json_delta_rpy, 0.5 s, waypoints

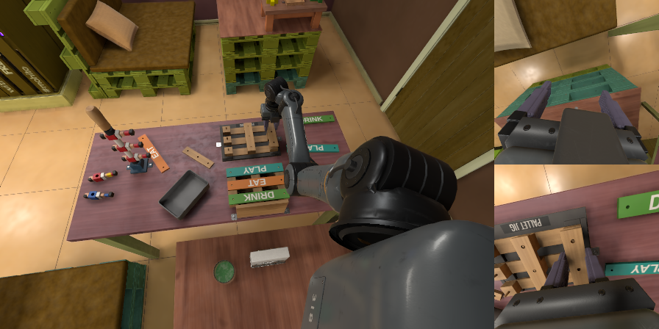R 290 -687 65, 0 -1 -100, -90 -44 0, 33. L 609 250 111, 0 0 -100, 0 -100 0, 94. Base. Head -71 60. Camera 182 -62 829, 16 -47 -87, -94 -33 0

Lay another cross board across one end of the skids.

{"right": {"position": {"x": -0.8, "y": 0.5, "z": -8.2}, "rotation": {"roll": 0.1, "pitch": 0.0, "yaw": 0.5}, "grip": 0.15}}
